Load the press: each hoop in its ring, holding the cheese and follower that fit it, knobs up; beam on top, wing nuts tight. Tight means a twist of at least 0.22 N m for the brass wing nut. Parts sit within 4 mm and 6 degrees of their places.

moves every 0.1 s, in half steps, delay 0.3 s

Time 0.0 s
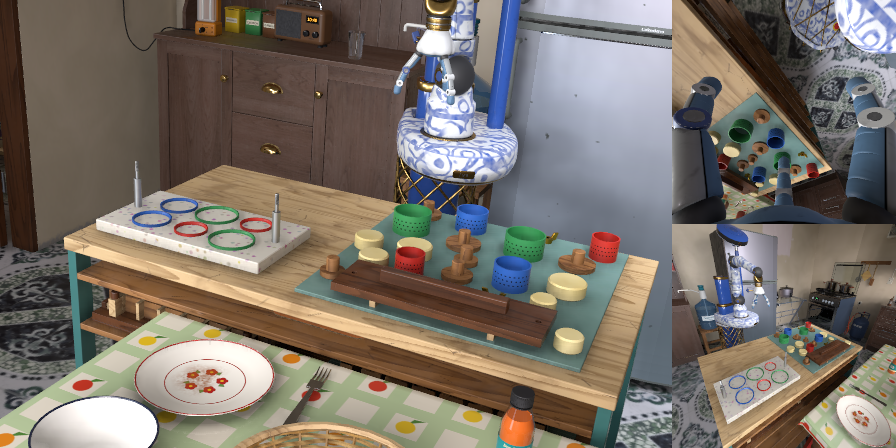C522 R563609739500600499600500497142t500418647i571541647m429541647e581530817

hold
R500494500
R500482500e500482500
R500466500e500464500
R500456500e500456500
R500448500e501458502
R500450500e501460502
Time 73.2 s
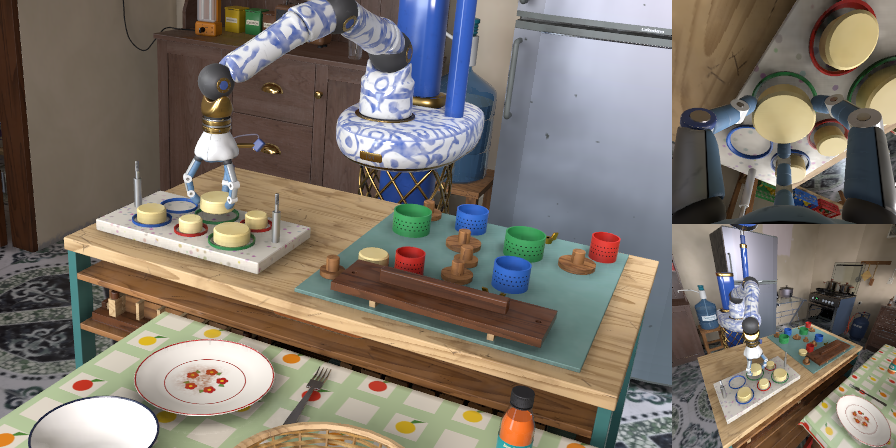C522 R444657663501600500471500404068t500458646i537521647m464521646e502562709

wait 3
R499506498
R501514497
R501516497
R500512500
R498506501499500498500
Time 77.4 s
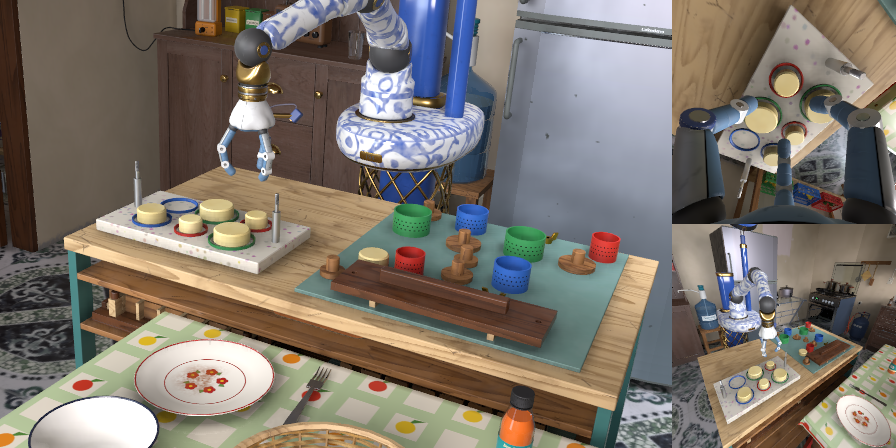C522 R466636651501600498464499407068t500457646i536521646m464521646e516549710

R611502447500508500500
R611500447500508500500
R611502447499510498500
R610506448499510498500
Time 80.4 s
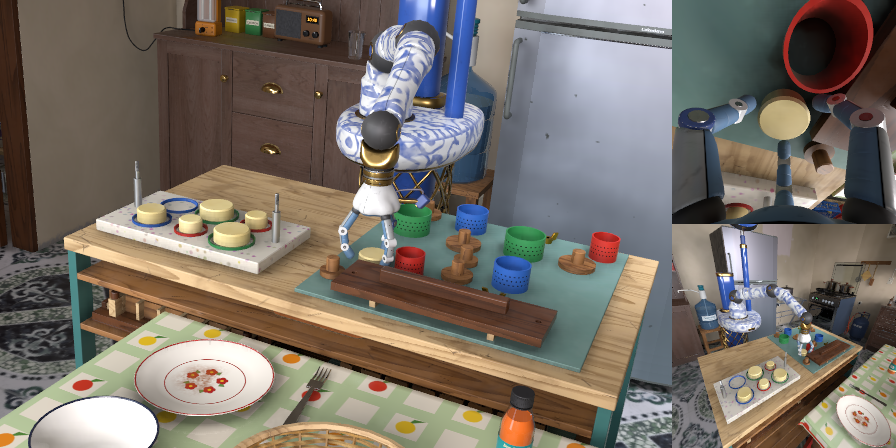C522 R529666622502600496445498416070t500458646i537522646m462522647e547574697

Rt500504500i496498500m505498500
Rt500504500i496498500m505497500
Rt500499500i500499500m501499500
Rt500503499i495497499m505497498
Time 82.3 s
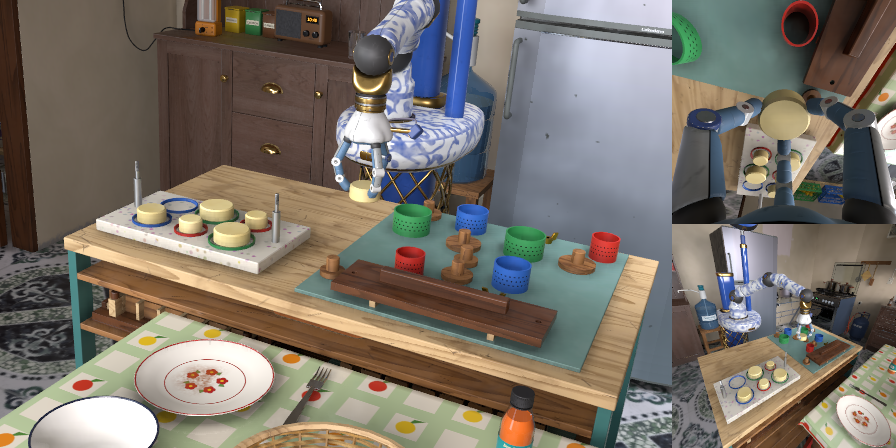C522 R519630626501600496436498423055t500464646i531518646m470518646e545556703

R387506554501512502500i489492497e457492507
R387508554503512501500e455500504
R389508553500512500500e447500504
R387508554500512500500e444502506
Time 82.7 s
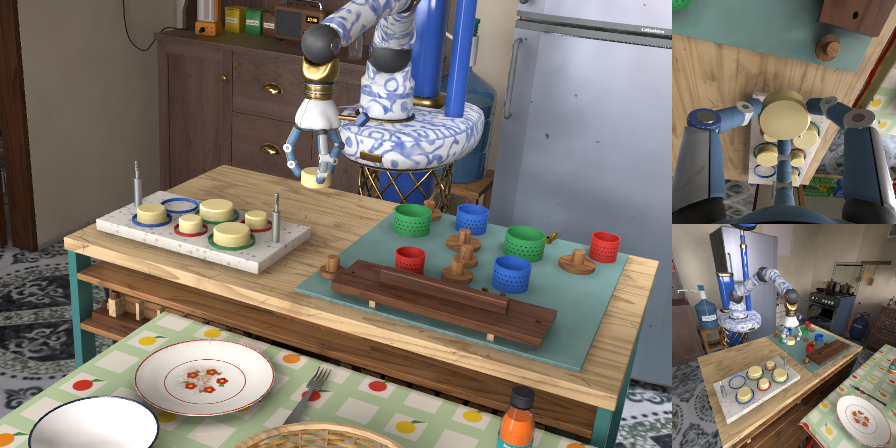C522 R494630638501600496429498429055t500464646i531518646m470518646e536548707

R388508556501512502500e440508507
R387508554501512502500e437514506
R387508554500512500500e433520509
R389508553500512500500
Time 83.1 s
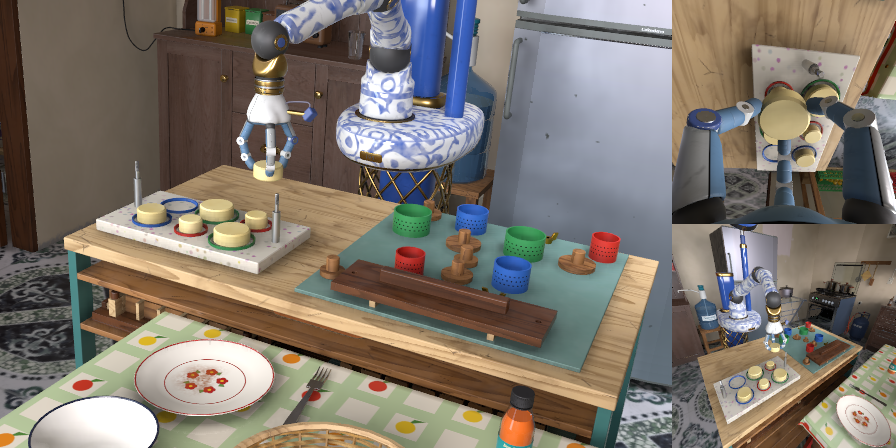C522 R469632649501600496423499436055t500464646i532518646m470518646e524548708

R389510553500512500500
R387512554499512503500
R396528550499510503500
R416554540498510501500
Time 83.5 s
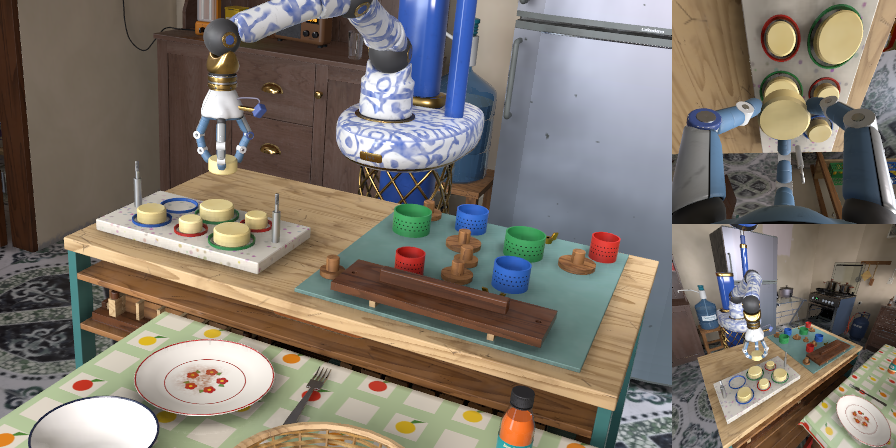C522 R444634661501600497417499444055t500464646i532518646m470518646e509553710

R443570526498510501500
R470574513498508501500i488493496m511492497
R491564504501506502500
R498548501501504502500
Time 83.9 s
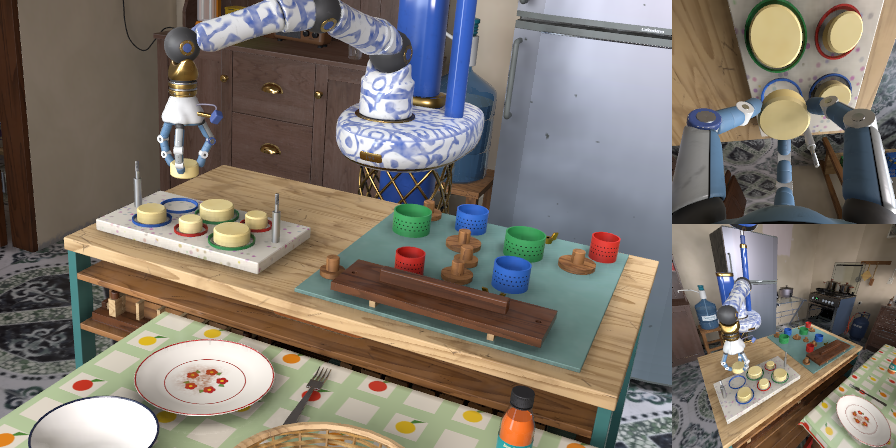C522 R423643671500600496413499451055t500464646i532518646m470518646e492563714

R501530502
R501514502
R502502499
hold
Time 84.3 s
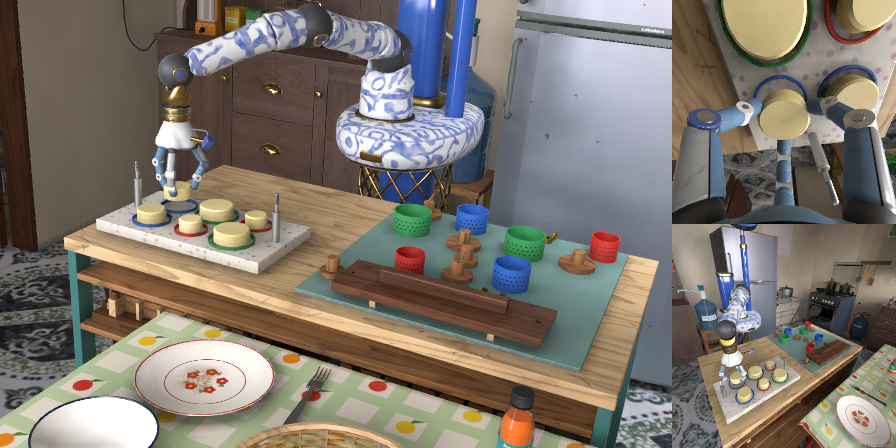C522 R421656672500600497411498454055t500464646i531518646m470517647e488571714

hold
hold
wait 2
R499508503499500498500
R501516504
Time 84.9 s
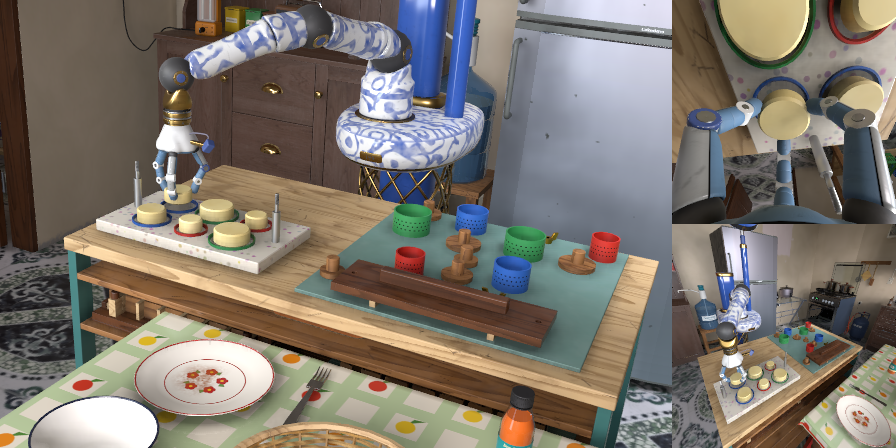C522 R421657672500600497411498454055t500464646i531518646m470517647e488571714

R501518504501500497500
R501514502
hold
hold
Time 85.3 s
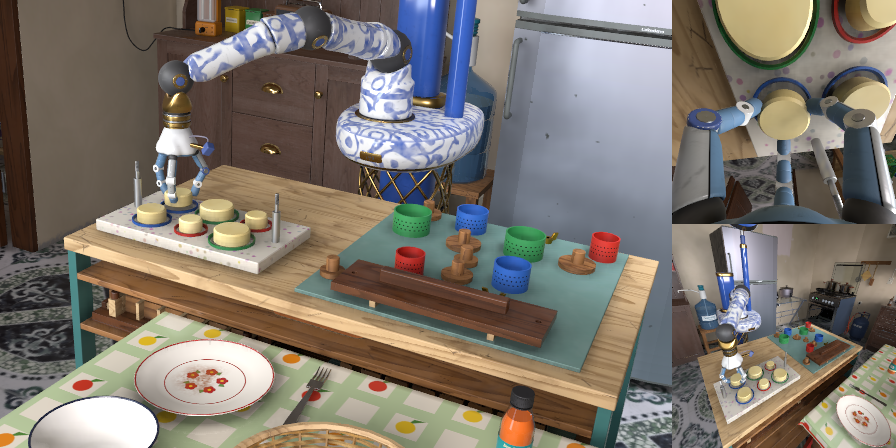C522 R421660673501600496411499454055t500464646i531518646m470517647e488572714

Ri489492497
R500500500
Rt500507498i492494497m509495497
Rt500502499i497498499m503498499
Rt500499500i500501500m499500500
Rt500499500i501501500m499501500
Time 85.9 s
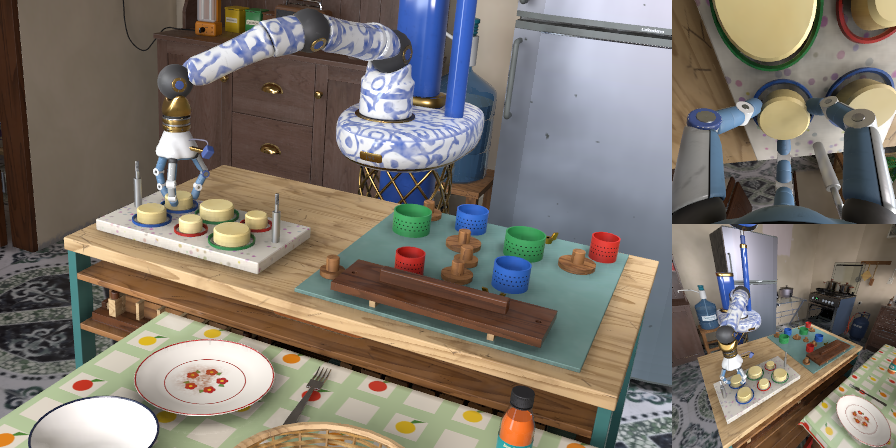C522 R421661673501600497411500454055t500464646i531518646m470517647e487574714

Rt500499500i501501500m498501500
Rt500498500i502501500m498501500
Rt500494500i505503500m494504500
hold
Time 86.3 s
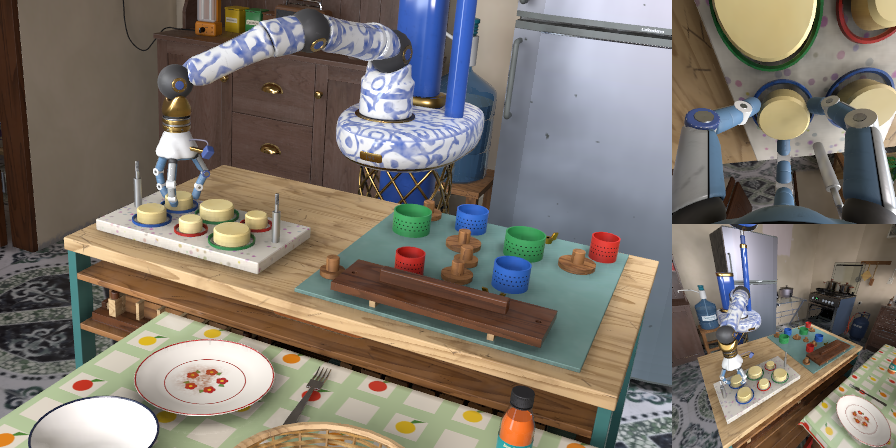C522 R421661673501600497411500454059t500462646i533519646m468518647e487574714

Rt500496500
hold
R501496502
R501476502e507492496
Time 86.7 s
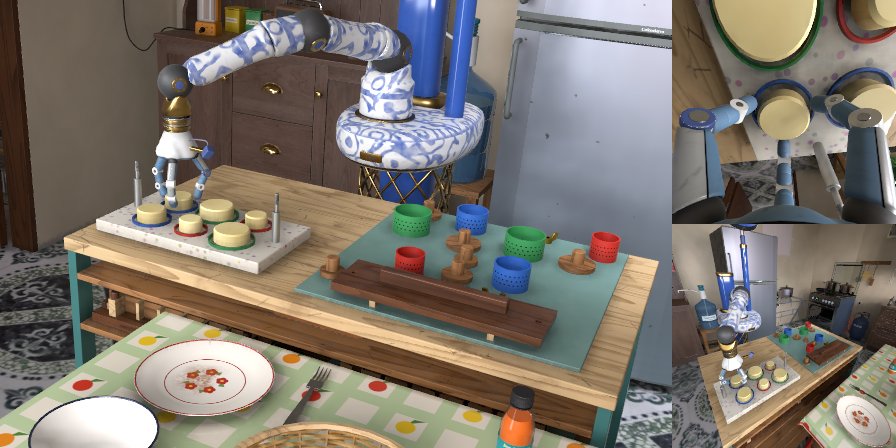C522 R421661673501600497411500454069t500457646i537521646m463521647e487574714

R503452501
R519432497499496498500
R543422495497490499500
R581438491497486499500
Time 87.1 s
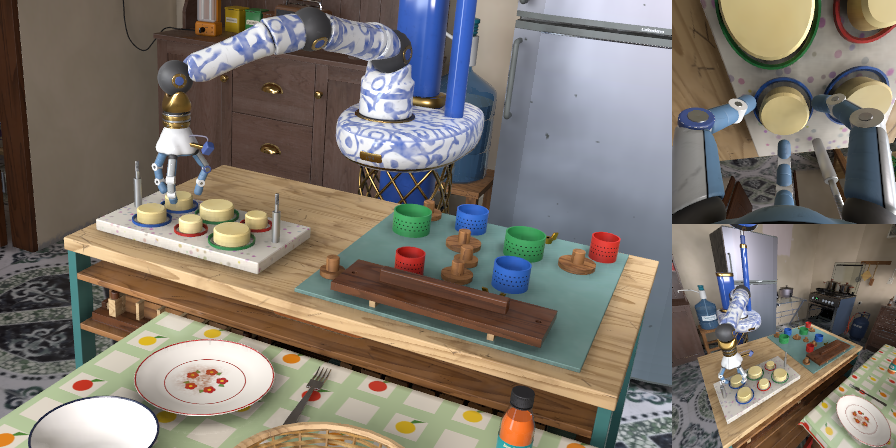C522 R421658673501600497411500454071t500456646i538522646m462522647e488573714

R612466487499486498500
R628488486499486498500
R631500487499484498500e593440498
R633504486499484498500
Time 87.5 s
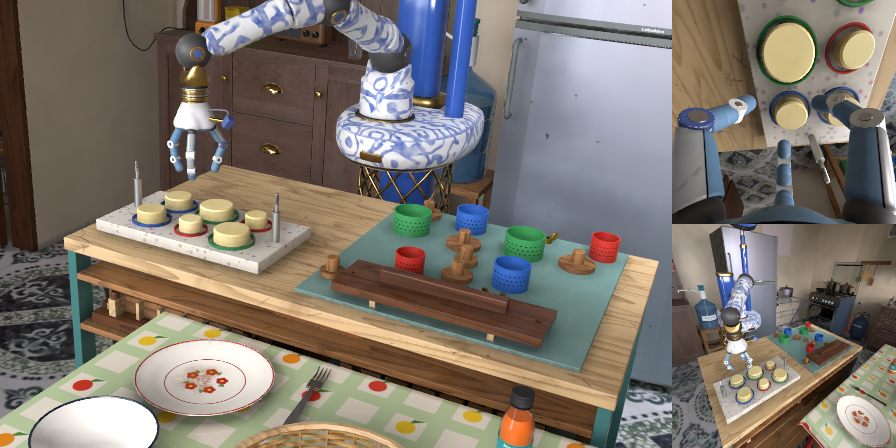C522 R434644672502600494415499447071t500456646i538522646m462522647e497558713

R631504484499486498500
R631504487499486498500
R629504488499484498500
R628504486499484498500e569472516
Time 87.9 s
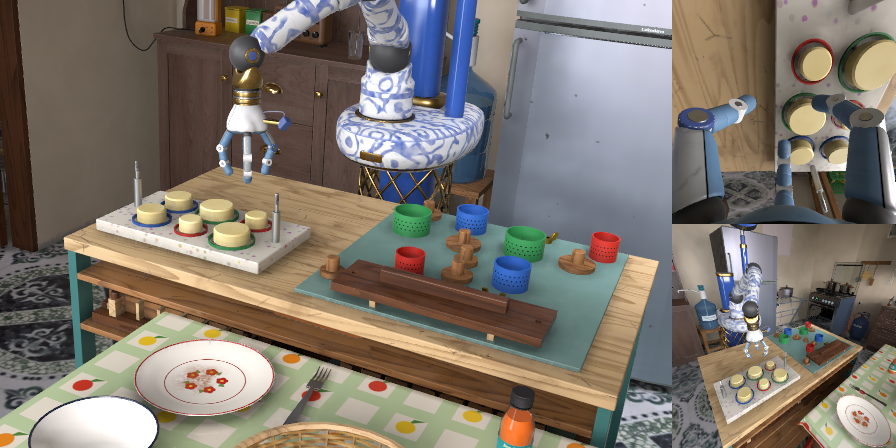C522 R463644668503600493422498438071t500456646i538522646m462522647e518544713

R628504486498486497500e567478517
R630504485496486498500
R630504485497484499500
R628504486497484499500
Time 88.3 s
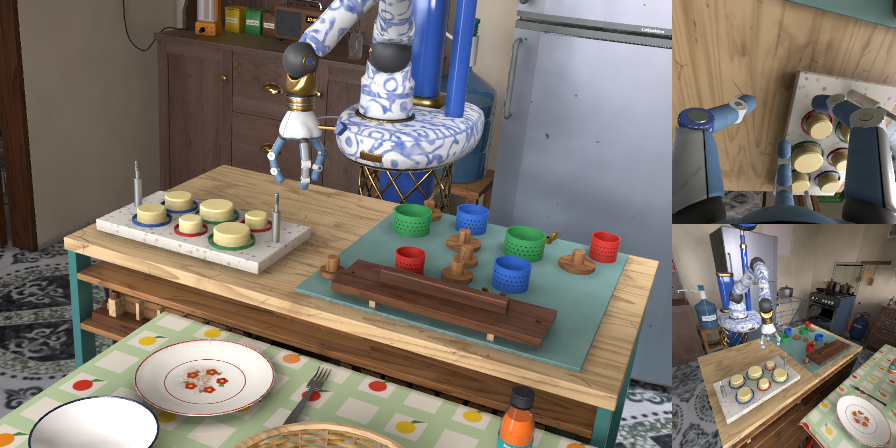C522 R492645665504600491429497430071t500456646i538522646m462522647e534535717

R627504484497486499500
R628504486497486499500
R628506486497486499500e558500514
R628504486496484498500e558506514
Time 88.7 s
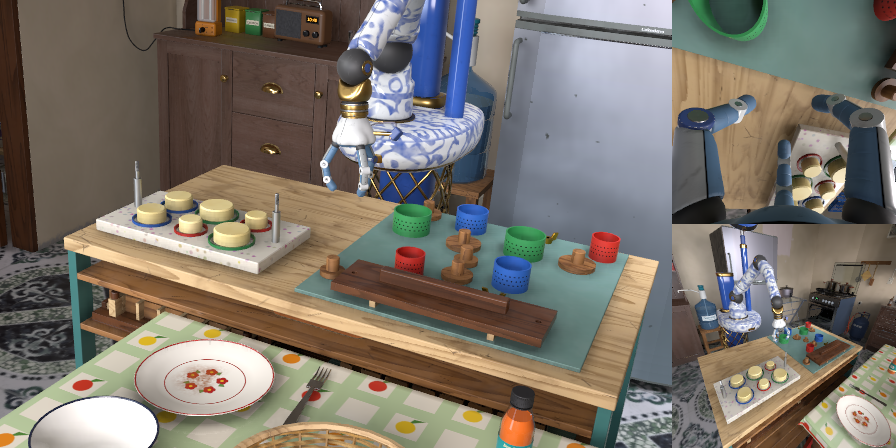C522 R521646662505599489438495422071t500456646i538522646m462522647e547531722

R628504486496484498500
R628504486497486499500
R630504485497486499500
R630504485496486501500
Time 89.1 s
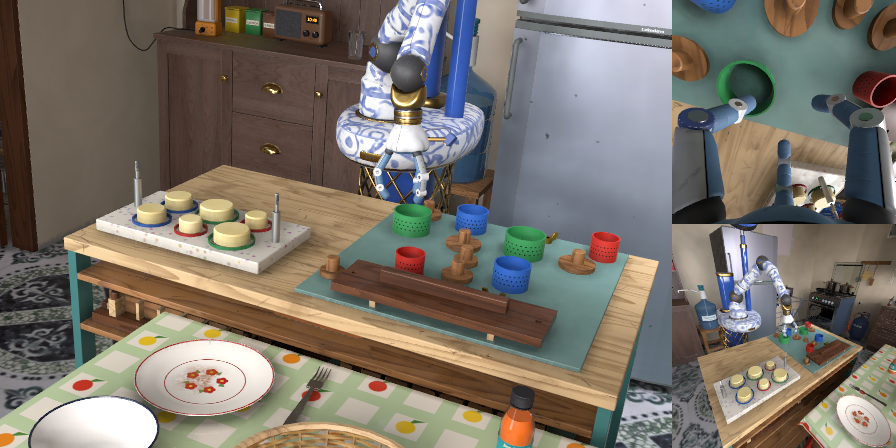C522 R549647659507599488447493415071t500456646i538522646m462522647e560531726

R628504486494484499500
R628504486494484499500
R627504484496486501500e558536507
R630504485496486501500e559542506
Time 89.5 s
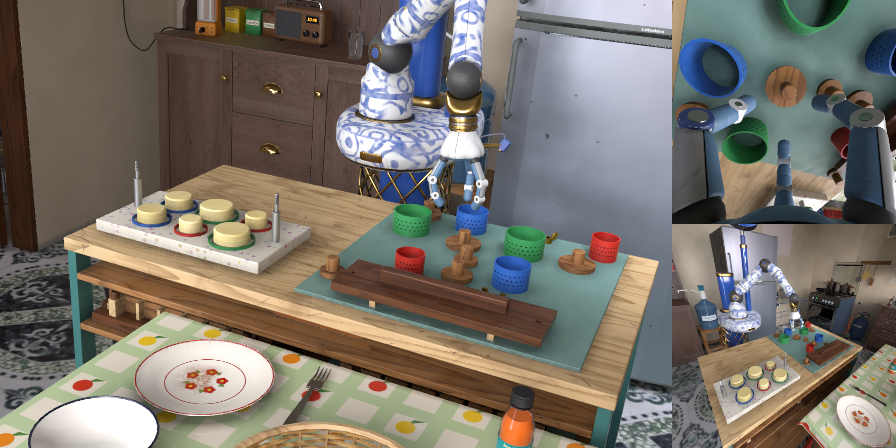C522 R578648656508599486457491410071t500456646i538522646m462522647e572535728

R630504485494484499500e555546504
R627504484494484499500
R625504486494486499500
R623504485496486498500
